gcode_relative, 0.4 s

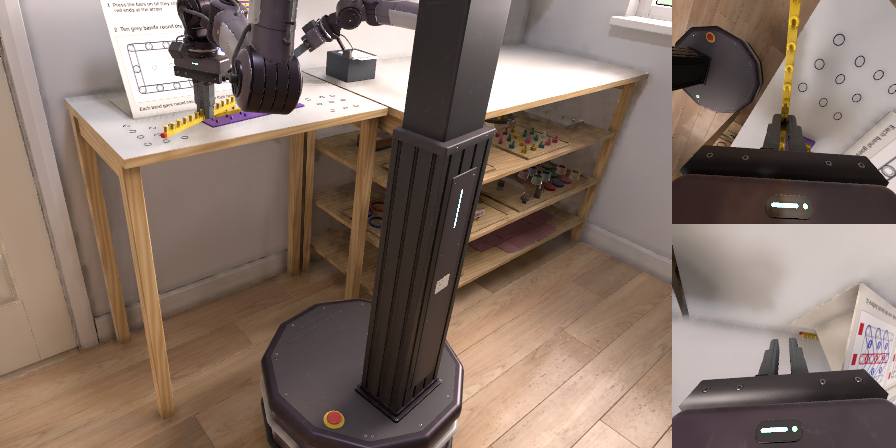R 570 -231 883, 66 40 -64, -51 86 0, 14. L 370 188 852, 0 0 -100, 92 38 0, 9. Base. Camera -565 760 1216, 58 -63 -51, -71 -70 7

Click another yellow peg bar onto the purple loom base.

T1 G91 G1 X49.4 Y25.6 Z-14.4 A0.8 B-1.9 C7.6 S13.7
T2 G91 G1 X6.8 Y-27.9 Z1.7 A-0.1 B0.0 C28.6 S0.0
